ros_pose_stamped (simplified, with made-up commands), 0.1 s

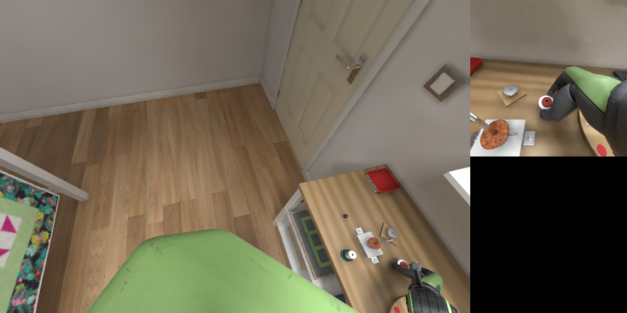R 406 -453 48, 40 19 -90, 43 -90 0, 21, tips 15 22 124, 15 71 125, 6 45 63, -10 42 56. Base. Camera 108 33 789, 44 26 -86, 51 -86 0
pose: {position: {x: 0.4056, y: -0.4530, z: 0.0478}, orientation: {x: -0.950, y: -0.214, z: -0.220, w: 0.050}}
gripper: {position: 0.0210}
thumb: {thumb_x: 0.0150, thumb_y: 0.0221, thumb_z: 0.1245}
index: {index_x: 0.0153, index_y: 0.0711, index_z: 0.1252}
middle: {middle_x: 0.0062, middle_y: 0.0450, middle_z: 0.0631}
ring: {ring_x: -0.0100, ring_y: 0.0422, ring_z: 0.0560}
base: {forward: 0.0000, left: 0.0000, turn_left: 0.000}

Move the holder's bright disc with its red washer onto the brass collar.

pose: {position: {x: 0.4056, y: -0.4531, z: 0.0336}, orientation: {x: -0.948, y: -0.223, z: -0.220, w: 0.052}}
gripper: {position: 0.0058}
thumb: {thumb_x: 0.0159, thumb_y: 0.0333, thumb_z: 0.1225}
index: {index_x: 0.0165, index_y: 0.0606, index_z: 0.1232}
middle: {middle_x: 0.0062, middle_y: 0.0445, middle_z: 0.0633}
ring: {ring_x: -0.0100, ring_y: 0.0423, ring_z: 0.0559}
base: {forward: 0.0001, left: 0.0000, turn_left: 0.000}
